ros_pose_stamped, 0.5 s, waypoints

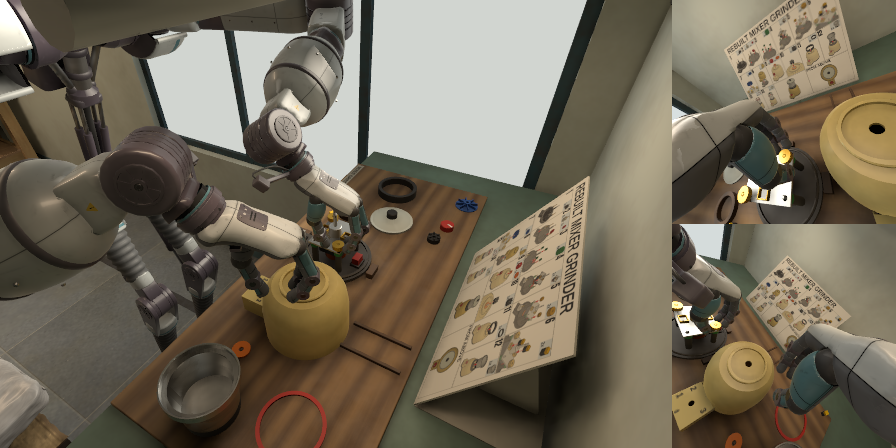R 745 -216 196, 0 1 -100, 86 51 1, 27, tips 22 34 153, 33 82 155, 9 82 155. L 722 4 112, 0 1 -100, -92 -39 0, 27, tips 21 -34 153, 34 -82 154, 9 -82 154. Base. Camera 1026 -508 629, -40 67 -62, 87 50 -2
right_pose: {position: {x: 0.7450, y: -0.2156, z: 0.1963}, orientation: {x: 0.496, y: 0.868, z: 0.003, w: 0.000}}
right_gripper: {position: 0.0275}
right_thumb: {thumb_x: 0.0216, thumb_y: 0.0339, thumb_z: 0.1528}
right_index: {index_x: 0.0335, index_y: 0.0817, index_z: 0.1547}
right_middle: {middle_x: 0.0089, middle_y: 0.0818, middle_z: 0.1546}
left_pose: {position: {x: 0.7221, y: 0.0036, z: 0.1121}, orientation: {x: -0.833, y: 0.554, z: 0.001, w: 0.003}}
left_gripper: {position: 0.0269}
left_thumb: {thumb_x: 0.0208, thumb_y: -0.0344, thumb_z: 0.1533}
left_index: {index_x: 0.0337, index_y: -0.0816, index_z: 0.1543}
left_middle: {middle_x: 0.0088, middle_y: -0.0819, middle_z: 0.1540}
base: {forward: 0.0000, left: 0.0000, turn_left: 0.000}

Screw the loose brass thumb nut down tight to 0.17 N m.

right_pose: {position: {x: 0.7452, y: -0.2158, z: 0.1959}, orientation: {x: 0.496, y: 0.868, z: 0.003, w: 0.000}}
right_gripper: {position: 0.0278}
right_thumb: {thumb_x: 0.0217, thumb_y: 0.0338, thumb_z: 0.1528}
right_index: {index_x: 0.0331, index_y: 0.0814, index_z: 0.1544}
right_middle: {middle_x: 0.0089, middle_y: 0.0820, middle_z: 0.1547}
left_pose: {position: {x: 0.7225, y: 0.0021, z: 0.1109}, orientation: {x: -0.833, y: 0.553, z: 0.001, w: 0.002}}
left_gripper: {position: 0.0162}
left_thumb: {thumb_x: 0.0215, thumb_y: -0.0409, thumb_z: 0.1531}
left_index: {index_x: 0.0337, index_y: -0.0758, index_z: 0.1544}
left_middle: {middle_x: 0.0088, middle_y: -0.0760, middle_z: 0.1540}
